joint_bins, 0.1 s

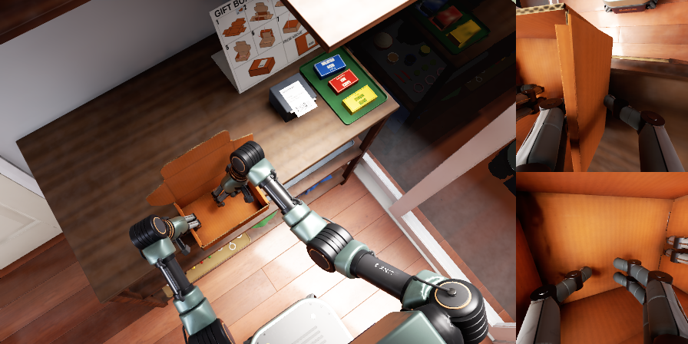R joints 45 -14 56 10 -98 -79, 624 -32 886, 0 34 -94, 0 94 34, 30, tips 0 -23 144, 12 24 146, -12 24 146. L joints 37 -5 71 18 -104 -81, 604 116 882, 4 -37 -93, -1 93 -37, 5, tips 0 10 142, 12 -12 144, -12 -12 145. Torso joints 719. Base. Camera 278 94 2089, 28 -20 -94, -56 -83 1

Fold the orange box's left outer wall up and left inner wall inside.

128 128 128 128 128 128 98 128 128 128 128 128 128 128 128 128 127 129 128 132 129 128 0 128 126 127 128 129 128 128 128 128 128 128 128 128
